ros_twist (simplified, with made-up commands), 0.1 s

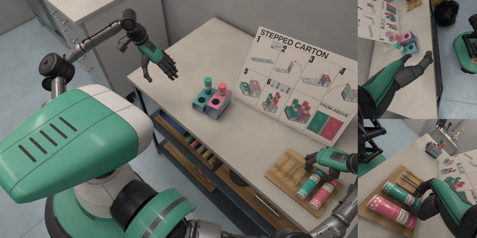R 558 -432 34, -3 0 -100, 10 100 0, 35, tips 15 21 124, 23 71 125, 6 72 125, -10 40 66, -22 39 60. L 489 259 162, -13 30 -94, -38 86 33, 62, tips 90 -72 73, 27 -144 97, 4 -153 102, -18 -144 98, -39 -125 83. Base. Camera 59 -368 878, 37 44 -82, 65 -75 -10

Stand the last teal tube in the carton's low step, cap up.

right_twist: {linear: {x: 0.002, y: -0.001, z: -0.015}, angular: {x: 0.00, y: 0.00, z: 0.00}}
right_gripper: {position: 0.035}
right_thumb: {thumb_x: 0.000, thumb_y: 0.000, thumb_z: 0.000}
right_index: {index_x: 0.000, index_y: 0.000, index_z: 0.000}
right_middle: {middle_x: 0.000, middle_y: 0.000, middle_z: 0.000}
right_ring: {ring_x: 0.000, ring_y: 0.000, ring_z: 0.000}
right_little: {little_x: 0.000, little_y: 0.000, little_z: 0.000}
left_twist: {linear: {x: 0.000, y: 0.000, z: 0.000}, angular: {x: 0.00, y: 0.00, z: 0.00}}
left_gripper: {position: 0.062}
left_thumb: {thumb_x: 0.000, thumb_y: 0.000, thumb_z: 0.000}
left_index: {index_x: 0.000, index_y: 0.000, index_z: 0.000}
left_middle: {middle_x: 0.000, middle_y: 0.000, middle_z: 0.000}
left_ring: {ring_x: 0.000, ring_y: 0.000, ring_z: 0.000}
left_little: {little_x: 0.000, little_y: 0.000, little_z: 0.000}
cmd_vel: {linear: {x: 0.000, y: 0.000}, angular: {z: 0.00}}
